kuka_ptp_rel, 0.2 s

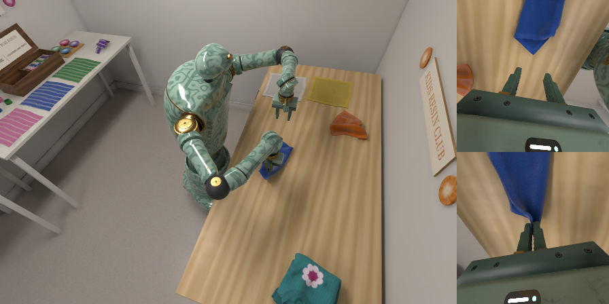R joints 102 48 -87 116 -127 113 121, 468 -199 894, 0 0 -100, 100 1 0, 6. L joints 113 22 -82 103 144 -124 36, 468 58 992, 0 1 -100, -100 -2 0, 46. Torso joints 219. Base. Camera 588 -836 1894, -27 54 -80, 93 34 -8

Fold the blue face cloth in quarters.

R: PTP_REL {A1 -1.67, A2 3.46, A3 -0.69, A4 0.16, A5 -0.69, A6 -2.08, A7 -2.24}
R: GRIP(7.3)
L: PTP_REL {A1 -0.21, A2 -4.29, A3 -0.57, A4 -2.98, A5 -1.35, A6 1.08, A7 0.51}
